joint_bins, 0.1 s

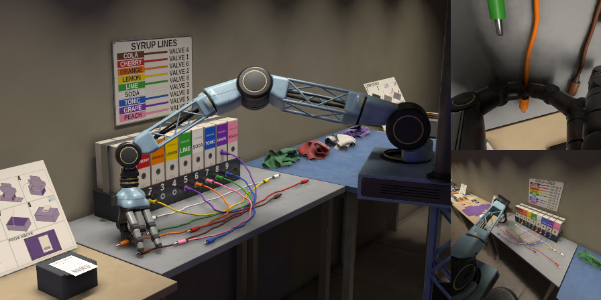R joints -6 74 36 55 -27 60 -116, 854 373 12, -11 17 -98, -85 50 18, 1, tips 0 -14 158, 30 108 170, 0 10 161, -30 101 173. Torso joints 583. Base. Camera -77 2043 781, 34 -91 -24, -94 -35 0

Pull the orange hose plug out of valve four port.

128 128 128 128 128 128 128 27 128 127 128 128 128 128 128 129 128 128 130 127 128 128 128 128
